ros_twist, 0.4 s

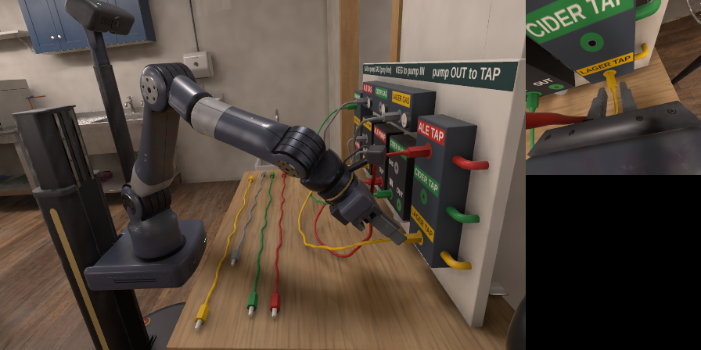R 661 -289 110, 71 -2 -71, -3 -100 0, 26. Base. Camera 490 -758 404, -10 94 -34, 99 7 -10

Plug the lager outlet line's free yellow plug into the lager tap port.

twist: {linear: {x: -0.154, y: 0.005, z: 0.142}, angular: {x: 0.00, y: -0.01, z: -0.61}}
gripper: {position: 0.031}
cmd_vel: {linear: {x: 0.000, y: 0.000}, angular: {z: 0.000}}
